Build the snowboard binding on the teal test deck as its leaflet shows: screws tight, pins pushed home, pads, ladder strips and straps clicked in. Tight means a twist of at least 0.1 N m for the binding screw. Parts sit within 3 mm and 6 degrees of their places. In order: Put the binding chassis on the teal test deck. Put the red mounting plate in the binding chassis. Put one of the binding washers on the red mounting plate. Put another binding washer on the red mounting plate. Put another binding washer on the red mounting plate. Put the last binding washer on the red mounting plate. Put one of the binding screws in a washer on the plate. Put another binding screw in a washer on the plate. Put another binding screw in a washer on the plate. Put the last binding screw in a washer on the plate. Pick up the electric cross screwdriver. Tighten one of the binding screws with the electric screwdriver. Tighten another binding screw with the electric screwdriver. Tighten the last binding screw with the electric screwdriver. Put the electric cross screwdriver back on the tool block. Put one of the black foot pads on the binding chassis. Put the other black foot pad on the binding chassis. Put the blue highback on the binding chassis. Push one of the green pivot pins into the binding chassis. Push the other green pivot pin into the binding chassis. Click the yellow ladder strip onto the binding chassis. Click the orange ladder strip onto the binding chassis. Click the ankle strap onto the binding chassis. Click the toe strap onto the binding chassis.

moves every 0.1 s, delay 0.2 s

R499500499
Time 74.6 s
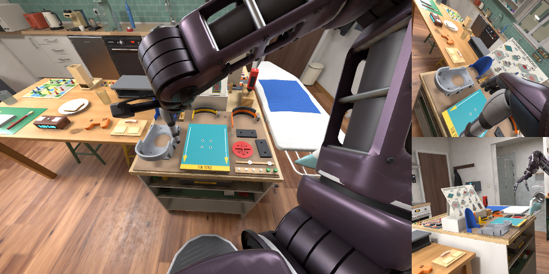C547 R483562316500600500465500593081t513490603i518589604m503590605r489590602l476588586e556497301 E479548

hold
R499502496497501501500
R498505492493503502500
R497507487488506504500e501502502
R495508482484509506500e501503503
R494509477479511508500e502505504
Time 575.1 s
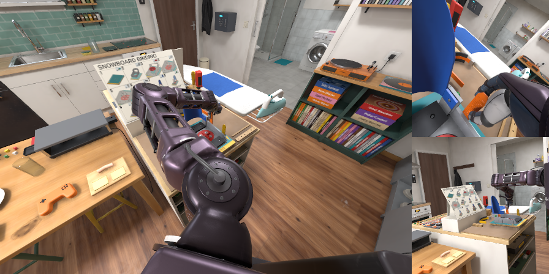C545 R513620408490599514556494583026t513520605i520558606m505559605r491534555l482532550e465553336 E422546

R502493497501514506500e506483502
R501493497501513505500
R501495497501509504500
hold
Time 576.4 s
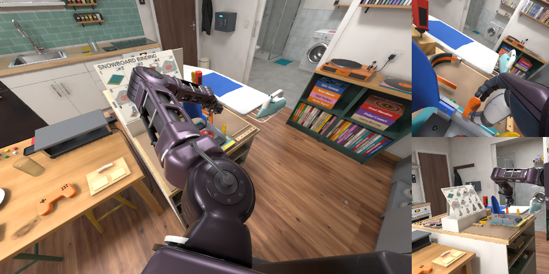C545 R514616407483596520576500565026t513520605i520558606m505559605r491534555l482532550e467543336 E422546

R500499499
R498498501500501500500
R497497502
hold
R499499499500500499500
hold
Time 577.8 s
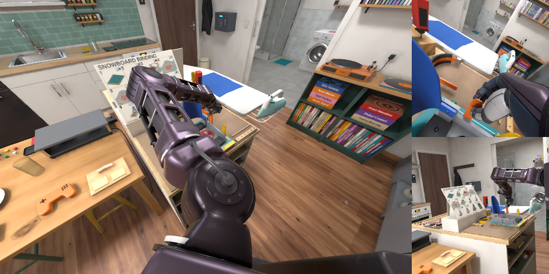C545 R513615408484597520577500564012t513527605i520549606m505553605r491534555l482532550e466543336 E422546

Rt500505500m500495500
Rt500500499m500495500
Rt500500499m500495500
Rt500506498i499496499m500499499
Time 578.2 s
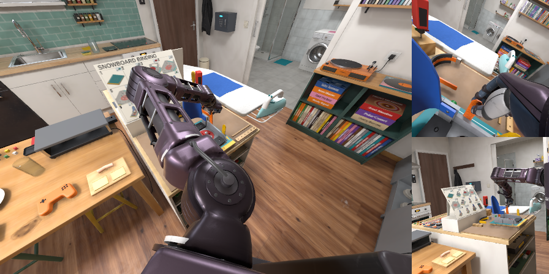C545 R513615408484597520577500564003t513530605i520544606m505547605r491534555l482532550e466543336 E422546

Rt501513497i499495499m500499499r500500498l501501499
R500499499t501516496i498494498m500499498l501501498
Rt501513496m500496498r500500497
Ri498492497m500495497l501500498
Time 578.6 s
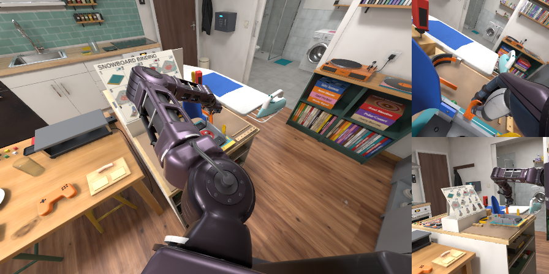C545 R513615408484597520577500564001t513531605i521544606m505545605r491534555l482532550e466543336 E422546

Rr500500498l501500498
Rr500500498
hold
R501499498i497492497r500500498l500500498
R503499496
R503500496
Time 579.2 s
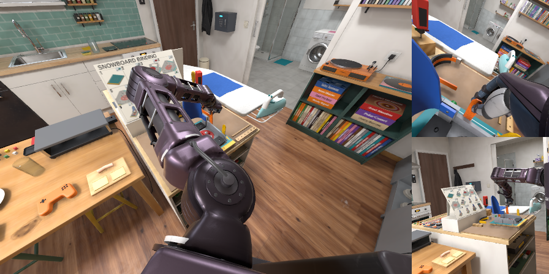C545 R513615408484597520577500564000t513532605i521544606m506546605r492534551l483533546e466543336 E422546

Rt502511496r500501498l500501498
hold
hold
Rt502520492i497488495m499492496r500501499l500501500
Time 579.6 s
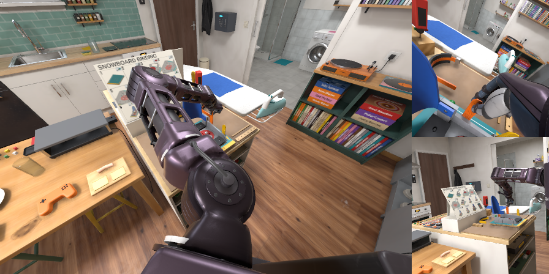C545 R514615408484597520577500564000t513532605i520544606m506546605r492534549l482534544e466543336 E422546

Rt504530484i495483491m498487492
Rt505534481i494481490m498485491
Rm498485491r500501499
R500501498l500500499
R500504498i494481490
R500507498
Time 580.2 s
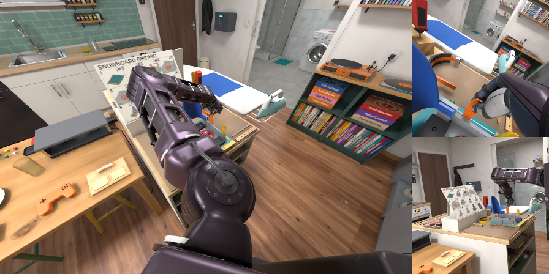C545 R514615408484597520577500564000t512533604i520544606m505545605r492536547l482535543e466543336 E422546

R500509499
R500511500499500501500
R500513500
R499515499t505534480i494482491
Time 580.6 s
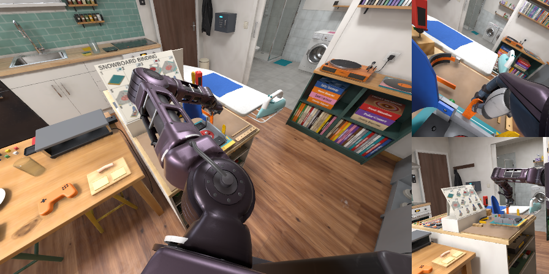C545 R514616408484596521577499564000t513533604i521543606m504545604r492536547l482535543e467544337 E422546

R499516499
R499517500
hold
hold
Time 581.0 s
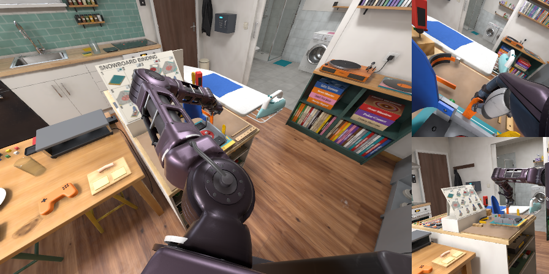C545 R514616409484596521577499564000t514534604i521544606m505545604r492536547l482535543e467545339 E422546

R499511500
R499505500
R499500500
R500495499
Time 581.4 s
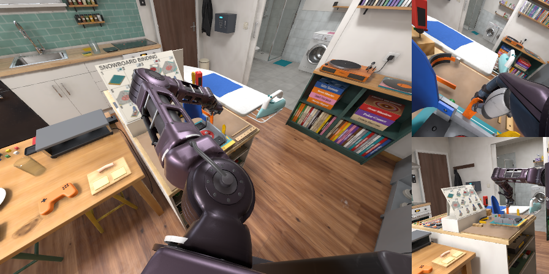C545 R514616409483596521577499564000t513534604i521544606m505545604r492536547l482535543e467544338 E422546

R500495498
hold
hold
hold
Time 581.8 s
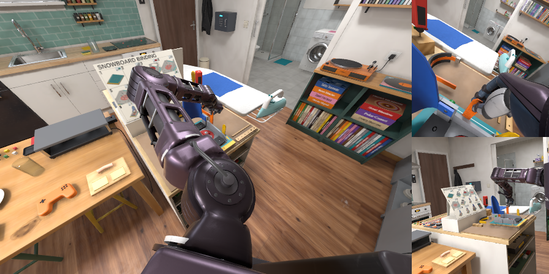C545 R514615407483597519577501564000t512534604i521544606m504545605r492536547l482535543e467543336 E422546

hold
R500497498
R500498498t504526487i495485494m500488493
R500499498t501509497i498495498m500496498
Rt500499500i499501500m500501500
Rt500498500i499506501m501503500
Rt500496499i500504499m500505500
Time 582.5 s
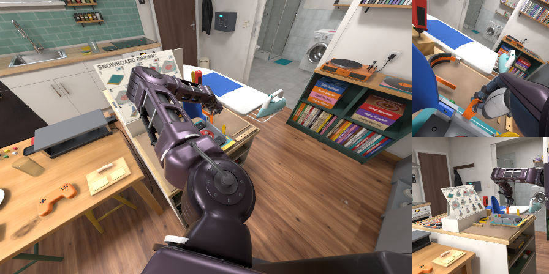C545 R514615407484597520577500564000t513533605i523543606m502545605r492536547l482535543e466543336 E422546

Rt500490499i500511498m501512500r500499504l500499503
Rt500491499i499511497m502509500r500499503
Rt500495500i499511499m502505500r500498506l501498505
Ri499504500r500500503l500500503
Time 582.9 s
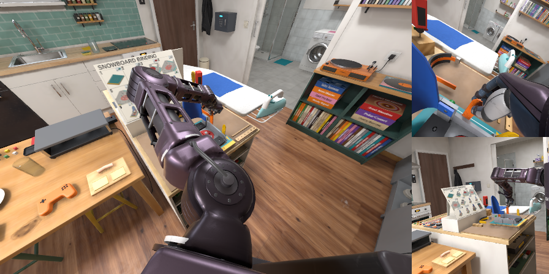C545 R514615408483597520577500564009t512528604i521548606m504551605r492536548l481535543e467543336 E422546

Ri500500501r500500503l500500503
Ri500498501r500500502
hold
Rr500499502l501499502
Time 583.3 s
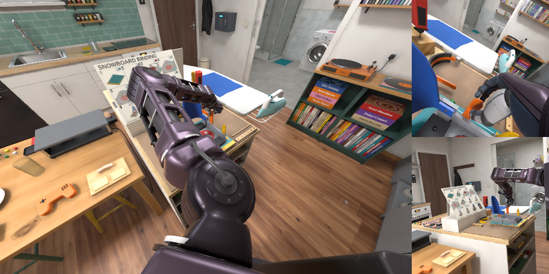C545 R514615408483597520577500564021t512523604i520557605m505556605r492535553l482534548e467543336 E422546

hold
hold
R500491498e502493500
R500483498t500495500i500505500m500505500
R500477498500499499500
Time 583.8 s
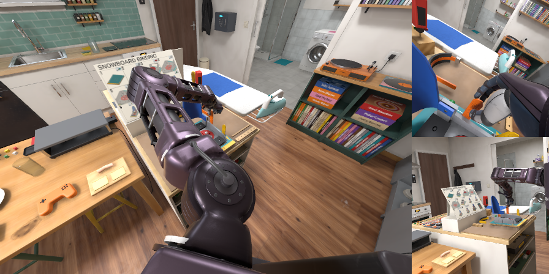C545 R514615407483597519577500564020t512523604i520556605m505556605r492534555l482533550e467543336 E422546

R500476500499497499500
R500482502497493498500
R500489504496489497500
R499492506495486496500
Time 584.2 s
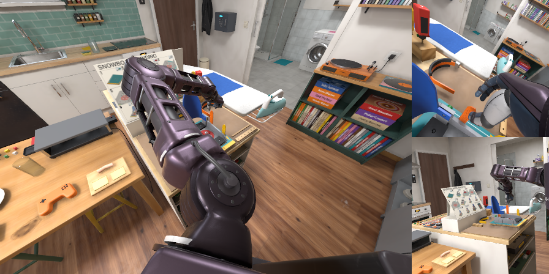C545 R514606408484597518575500567030t512518604i520560605m506561605r492534555l482532550e466537335 E422546

R498492507495484496500
R498491507495484496500
R498489509496484496500
R496488510496483496500
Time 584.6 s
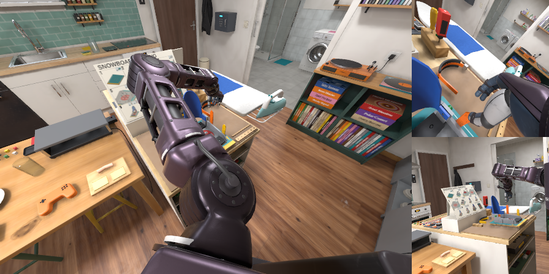C545 R513602410487599507559502581030t512518604i520561605m506561605r492534555l482532550e469536336 E422546

R496487511496483496500
R496487512497484496500e516496507
R496486513497484497500e517498507
R496487511497486497500e516500507
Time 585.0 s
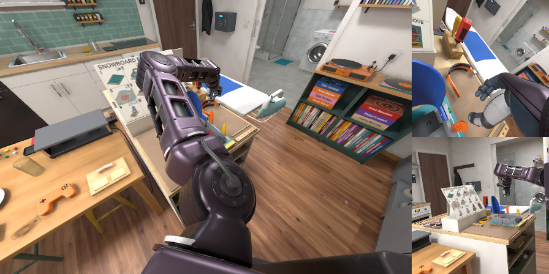C545 R512597415492600498538505593030t512518604i520561605m506561605r492534555l482532550e474535338 E422546

R497489509498488497500e513502506
R498493505
R499497501500498500500
hold
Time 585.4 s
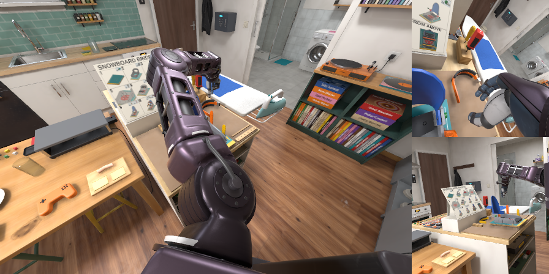C545 R511593420498600493519507598030t512518604i520561605m506561605r492534555l482532550e480535341 E422546

hold
hold
B497498502
B491494506
B485489510
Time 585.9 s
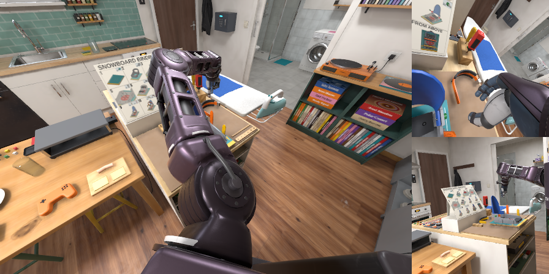C545 R511592420498600493519507598030t512518604i520561605m506561605r492534555l482532550e481535341 E422546

B479484514
R503500499 B473480518
B468476522
B464472525
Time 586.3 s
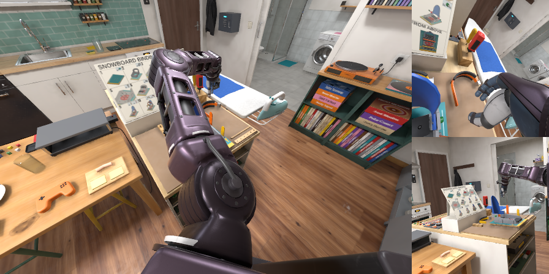C545 R511592421498600493519507598030t512518604i520561605m506561605r492534555l482532550e480535341 E422546

B459469528
B455465531
B452463533
B449460535
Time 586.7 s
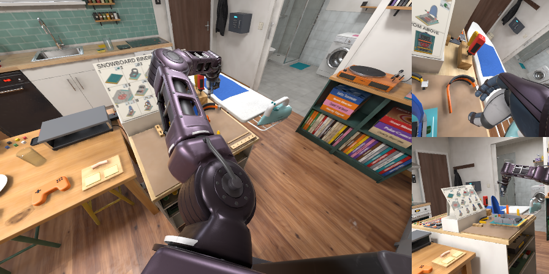C545 R511592420498600493519507598030t512518604i520561605m506561605r492534555l482532550e479535341 E422546

B447459536
B446458537
B444457538
B444456539
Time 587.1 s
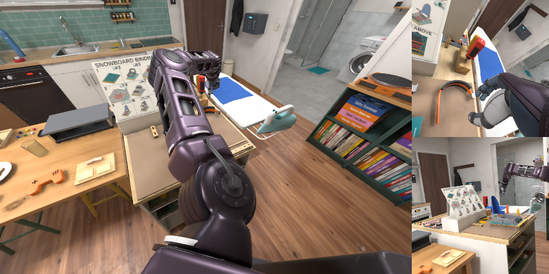C545 R511593420498600493519507598030t512518604i520561605m506561605r492534555l482532550e478535340 E422546

B444456538
B446458537
B448459536
B450461534
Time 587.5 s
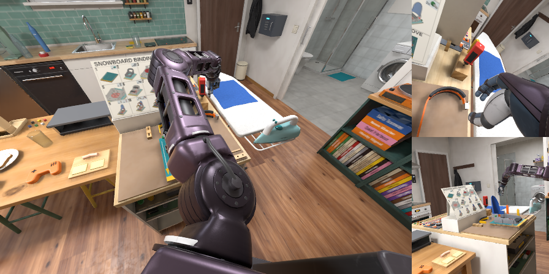C545 R511593420497600493519507598030t512518604i520561605m506561605r492534555l482532550e478535340 E422546

B452463533
B456466531
B460469527
B465473524
